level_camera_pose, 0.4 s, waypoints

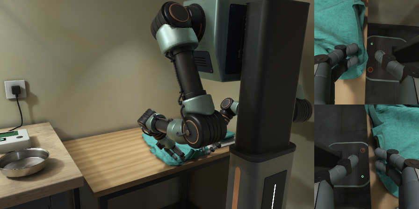R 229 476 1060, -52 78 -36, -52 5 85, 26, tips 0 -22 145, 12 21 147, -12 21 147. L 100 476 985, 55 79 29, 52 -5 -85, 27, tips 0 22 146, 12 -21 147, -12 -21 147. Base. Camera 520, 0 24 97, 100 -1 0
R557619515448578464448505585026t500500500i500500500m500500500 L525619496555579529552495415027t500500500i500500500m500500500 B500500500

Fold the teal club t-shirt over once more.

R548593537448581473448495585026 L509592514547581534552505415026t500501499
